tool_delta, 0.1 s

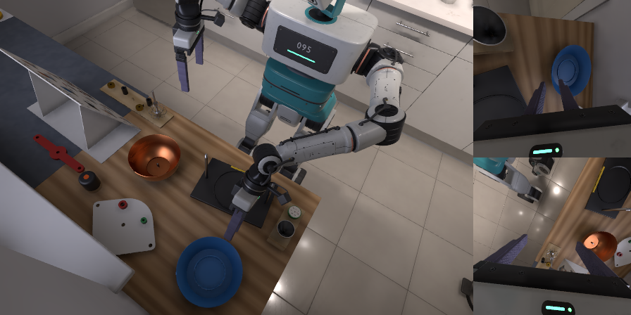R -94 598 698, 0 100 0, -25 0 -97, 128. L 51 760 232, -26 87 -42, -46 -49 -74, 34. Base. Camera 1647, 7 84 54, 100 -8 0

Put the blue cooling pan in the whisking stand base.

L501501528500500500500
